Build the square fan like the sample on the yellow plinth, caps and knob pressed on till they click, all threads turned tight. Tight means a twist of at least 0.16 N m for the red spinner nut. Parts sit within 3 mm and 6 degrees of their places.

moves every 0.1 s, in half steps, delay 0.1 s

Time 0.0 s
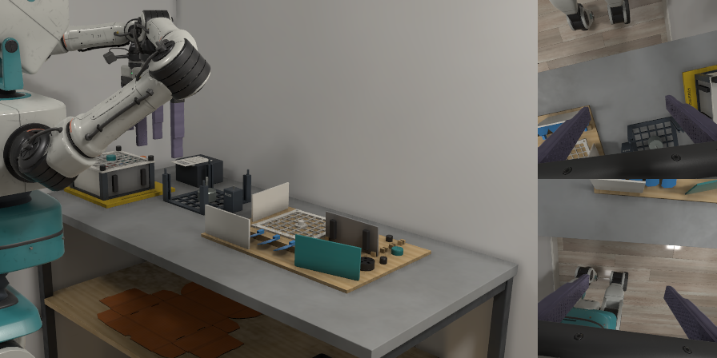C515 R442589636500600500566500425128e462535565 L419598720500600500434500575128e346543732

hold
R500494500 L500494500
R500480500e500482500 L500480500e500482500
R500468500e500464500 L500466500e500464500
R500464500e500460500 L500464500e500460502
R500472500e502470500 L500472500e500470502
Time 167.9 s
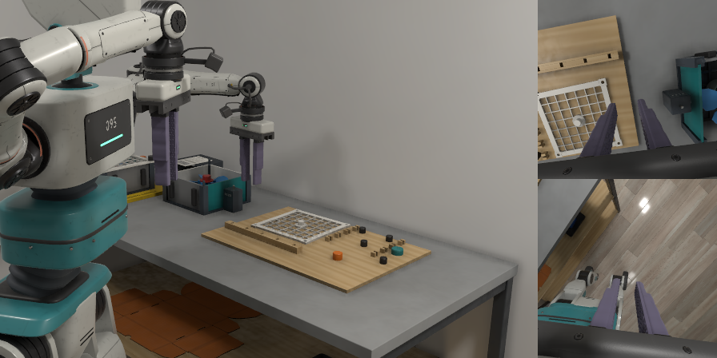C515 R458581548500600500477500403026e414529489 L495634726499600501431499573036e425568742

L575514402498502500500
L575516402
L573516402500502498500
L573518402500502498500
L573518402498502498500
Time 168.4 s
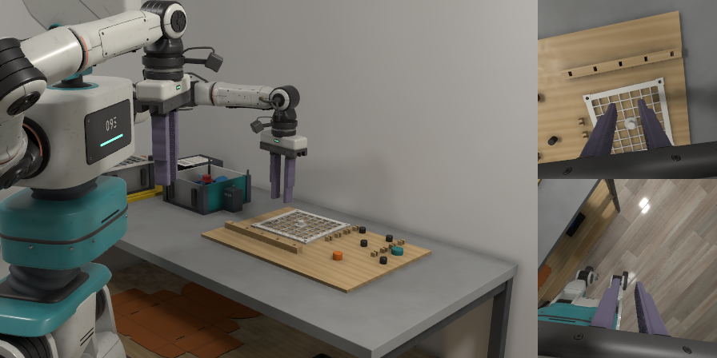C515 R458581548500600500477500403026e414529489 L515639699499600501432499574036e453575733

L575520402
L575522402500502500500
L573524402500502500500
L570524405
L565526414498502498500
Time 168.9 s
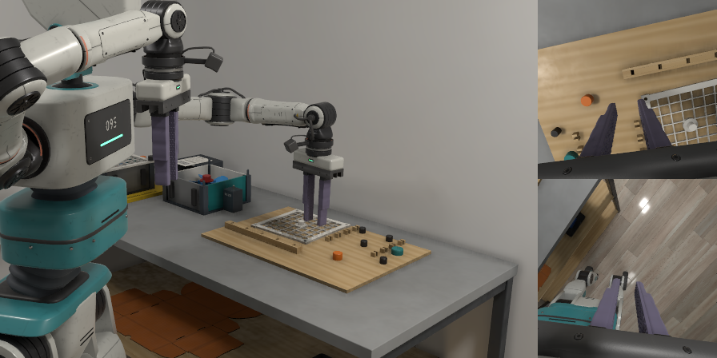C515 R458581548500600500477500403026e414529489 L536645671498600500433499575036e476581711

L548524440
L529518465501502496500
L515510486
hold
hold
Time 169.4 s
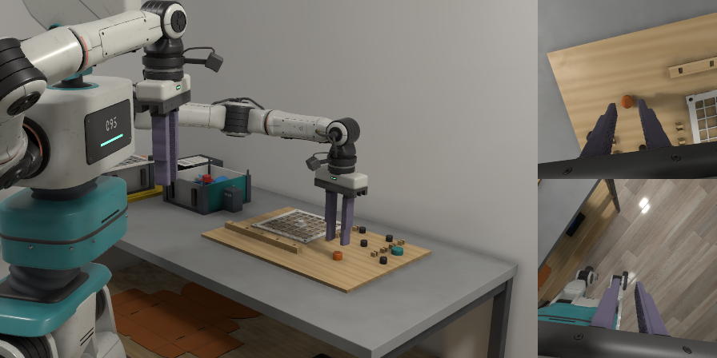C515 R458581548500600500477500403026e414529489 L545649659500600500434500575036e482583701

hold
L500512500
L500524500
L500536502
L500540502498500500500
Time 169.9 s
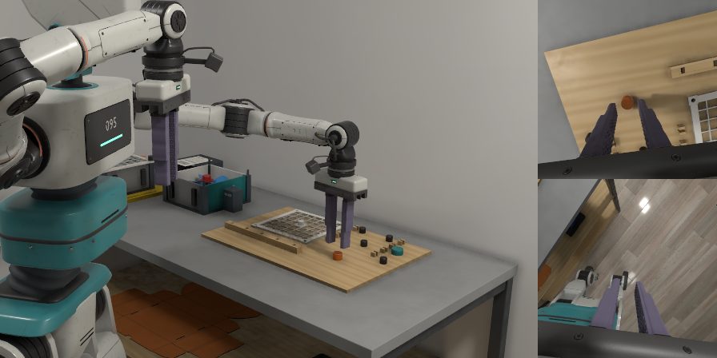C515 R458581548500600500477500403026e414529489 L545653659500600500434500575036e482585701

L500534500
L500522500500500500500
L500510500
hold
L500500500
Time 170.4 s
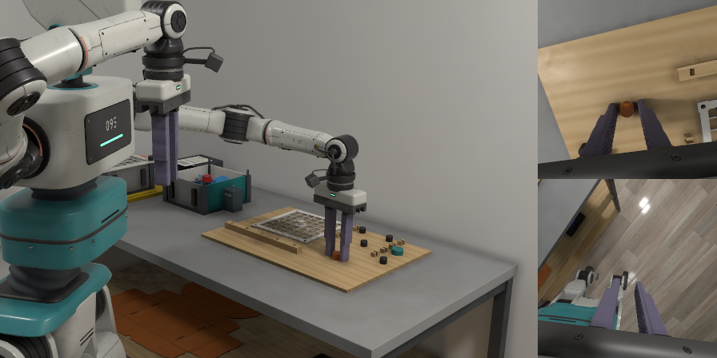C515 R458581548500600500477500403026e414529489 L545660659500600500434500575036e482587700

L500500500500500500464
hold
hold
hold
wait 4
L500488500
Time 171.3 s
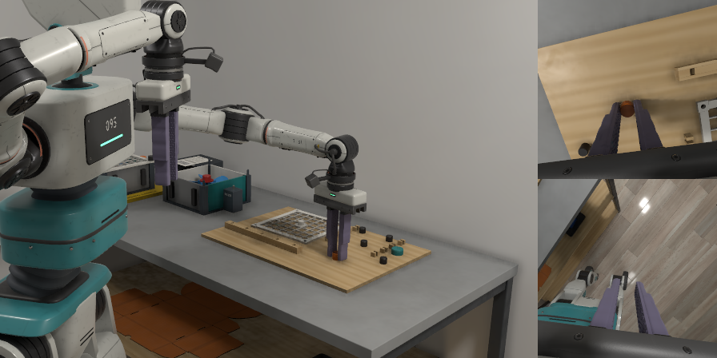C515 R458581548500600500477500403026e414529489 L545660659500600500434500575023e482587700

L500472500
L500452500
L497440506500498502500
L483442525500490502500
L464452550500480500500e469474559
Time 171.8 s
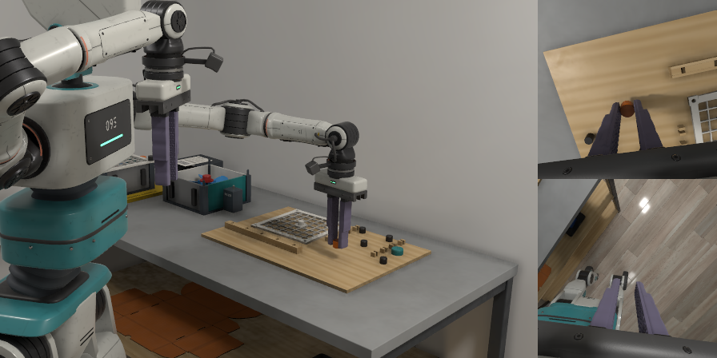C515 R458581548500600500477500403026e414529489 L544648660500600499433500574023e481582704

L447460576500472500500
L436466594500466502500
L431472599500462502500
L429478601500460502500
L429482601500462502500
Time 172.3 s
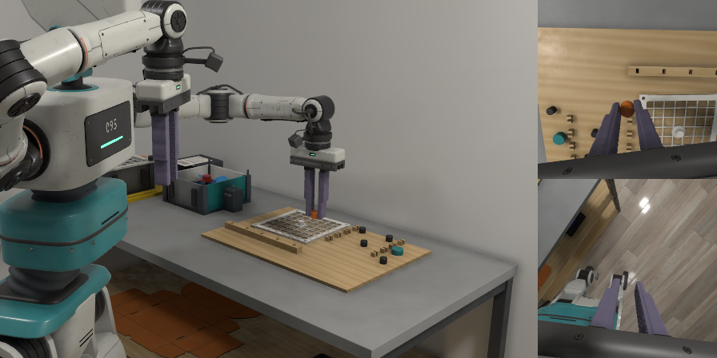C515 R458581548500600500477500403026e414530489 L528639683501600500414501551023e462577726

L431484601500462502500
L431486601500462502500
L430486603502462502500
L431486601502462502500
L431488601500462502500
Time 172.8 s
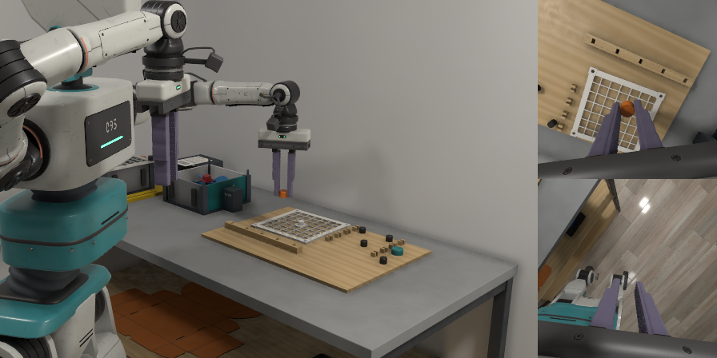C515 R458581548500600500477500403026e414530489 L509634712500600500401501516023e436571740

L430492603500462502500
L431494601500462500500
L431494601502462500500e415486507
L429496601502462500500e427488501
L433500598500462502500e433492498
